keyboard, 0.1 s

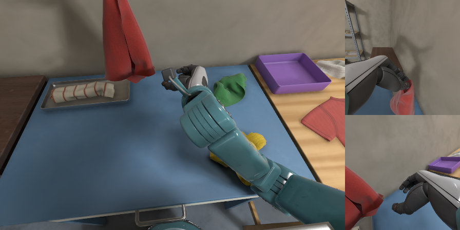R 3 304 343, -62 50 61, 70 0 71, 44, tips 15 18 124, 21 76 126, 4 77 125. L -131 95 389, -8 66 75, 99 0 11, 0, tips 14 -36 126, 21 -50 126, 4 -51 126. Base. Head -6 54. Camera 1262, 0 81 58, 100 0 0

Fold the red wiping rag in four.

L> r1
